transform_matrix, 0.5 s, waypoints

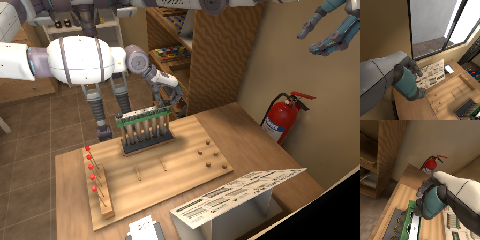R 508 228 246, 2 -1 -100, 14 99 -1, 33, tips 22 31 153, 34 84 154, 8 85 155. L 808 543 596, -26 -47 -85, -96 20 18, 42, tips 22 -27 153, 30 -89 155, 6 -89 154. Base. Camera 1145 -17 807, -63 32 -71, 41 91 4
right matrix: -0.990 0.142 0.018 0.508 0.142 0.990 -0.011 0.228 -0.019 -0.008 -1.000 0.246; gripper: 0.033; thumb: 0.022 0.031 0.153; index: 0.034 0.084 0.154; middle: 0.008 0.085 0.155
left matrix: -0.090 -0.963 -0.256 0.808 -0.860 0.205 -0.467 0.543 0.502 0.178 -0.846 0.596; gripper: 0.042; thumb: 0.022 -0.027 0.153; index: 0.030 -0.089 0.155; middle: 0.006 -0.089 0.154
base: 0.000 0.000 0.000

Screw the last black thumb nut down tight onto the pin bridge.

right matrix: -0.931 -0.366 0.010 0.509 -0.366 0.931 -0.002 0.228 -0.009 -0.005 -1.000 0.246; gripper: 0.024; thumb: 0.021 0.036 0.153; index: 0.034 0.080 0.155; middle: 0.009 0.079 0.155
left matrix: -0.091 -0.963 -0.256 0.809 -0.860 0.205 -0.467 0.541 0.502 0.178 -0.846 0.596; thumb: 0.022 -0.026 0.153; middle: 0.006 -0.090 0.155
